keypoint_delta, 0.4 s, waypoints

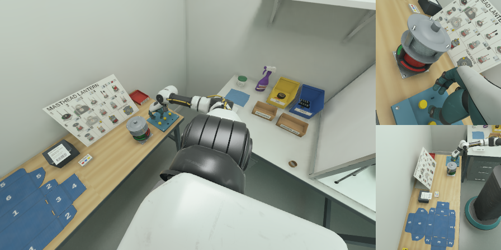R -207 660 542, -1 100 -1, -100 -1 0, 30, tips 15 25 124, 24 69 125, 6 69 125, -10 40 66, -21 39 60. Base. Head -69 54. Camera 1553, 0 81 59, 100 0 0

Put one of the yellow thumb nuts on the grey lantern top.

R501563501506501502497501500t500500500i500500500m500500500r500500499l500500500 B500500500 E500500
